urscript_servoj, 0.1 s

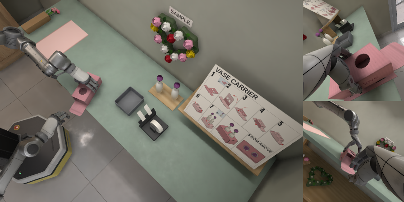R joints 1 45 -45 120 -5 -17 39, 505 -130 847, 43 39 -82, 61 54 58, 20, tips 16 33 134, 25 69 135, 6 69 135, -11 71 131. L joints 45 30 -56 95 37 -57 25, 674 25 847, 4 -3 -100, -74 67 -5, 88, tips 10 2 134, 25 -102 135, 7 -103 135, -11 -103 131. Torso joints 761. Base. Camera 858 -641 1930, 13 38 -91, 95 -32 0
servoj([0.0239, 0.7937, -0.7814, 2.0869, -0.0908, -0.2885, 0.6747]) # right
rq_move(206) # right
set_thumb([0.016, 0.033, 0.134]) # right
set_index([0.025, 0.069, 0.135]) # right
set_middle([0.006, 0.069, 0.135]) # right
set_ring([-0.011, 0.071, 0.131]) # right
servoj([0.7778, 0.5174, -0.9756, 1.6636, 0.6538, -0.9959, 0.4313]) # left
rq_move(38) # left
set_thumb([0.010, 0.002, 0.134]) # left
set_index([0.025, -0.102, 0.135]) # left
set_middle([0.007, -0.103, 0.135]) # left
set_ring([-0.011, -0.103, 0.131]) # left
set_torso([0.761])
set_base([0.000, 0.000, 0.0000])

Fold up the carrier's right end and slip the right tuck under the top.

servoj([0.0084, 0.7053, -0.7634, 1.9787, -0.1153, -0.1751, 0.6323]) # right
rq_move(200) # right
set_thumb([0.015, 0.032, 0.134]) # right
set_index([0.025, 0.070, 0.135]) # right
set_middle([0.006, 0.070, 0.136]) # right
servoj([0.8047, 0.5358, -0.9931, 1.6401, 0.7574, -0.9463, 0.3141]) # left
rq_move(74) # left
set_thumb([0.011, -0.017, 0.135]) # left
set_index([0.024, -0.093, 0.136]) # left
set_middle([0.007, -0.098, 0.135]) # left
set_ring([-0.011, -0.099, 0.131]) # left
set_base([0.000, 0.000, -0.0003])
